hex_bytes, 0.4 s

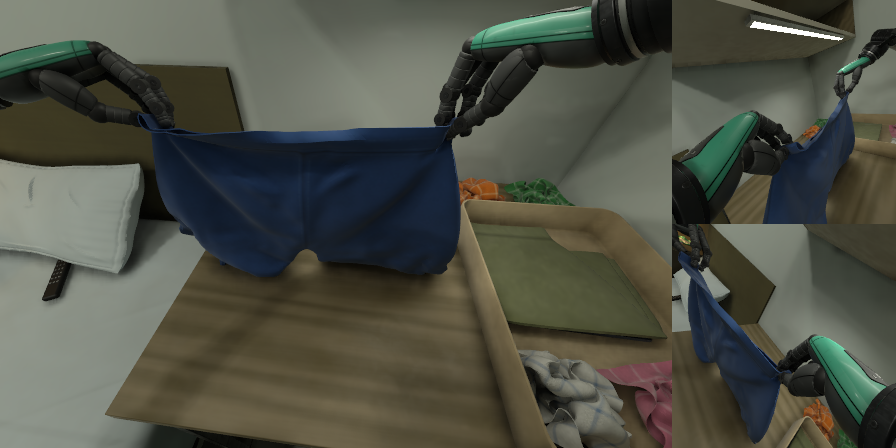R 136 135 295, -23 96 15, -42 -24 87, 0, tips 13 50 122, 22 55 126, 4 60 128, -12 48 121, -27 50 109. L -223 138 321, 67 74 4, -55 53 -65, 0, tips 13 -51 120, 26 -55 125, 3 -58 126, -13 -51 122, -27 -53 110. Base. Head 0 35. Camera 1276, 0 70 72, 100 0 0

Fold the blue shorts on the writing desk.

8237A483583F8047E9FFF7F77D78258008138077FF80E80880080080080080080081D85F82C7DD80082EFFF800800800800800800800800800800800800800800800800800800800800
